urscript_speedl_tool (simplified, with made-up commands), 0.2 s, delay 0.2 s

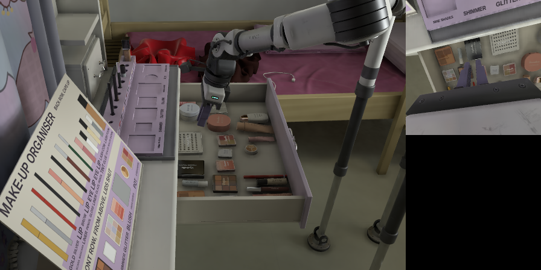R 7 622 944, -27 96 -1, -5 0 100, 13. Base. Camera 804, 1 58 81, 100 -2 0

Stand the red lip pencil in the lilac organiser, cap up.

speedl(in_tool([-0.243, -0.052, 0.123, 0.03, -1.19, -0.01]), a=5)
rq_move(225)
set_base([0.000, 0.000, 0.00])
